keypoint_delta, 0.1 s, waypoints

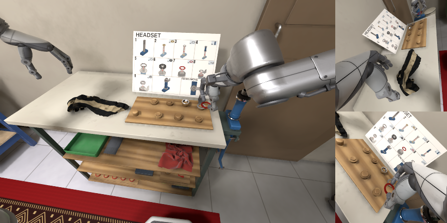R 145 296 369, 4 100 -1, -22 2 97, 17, tips 16 27 122, 18 72 124, 7 48 68, -11 46 61. L -435 213 457, 0 100 0, -82 0 -57, 81, tips 11 -2 134, 25 -100 136, 7 -100 135, -11 -100 131. Base. Head 5 42. Camera 390, 0 67 74, 100 0 0

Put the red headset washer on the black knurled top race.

R535422509510497507534497477t501511497i502490496m500500500r500500500 L499500500504500503497500497t500501500i500500500m500500500r500500500 B500500500 E502498
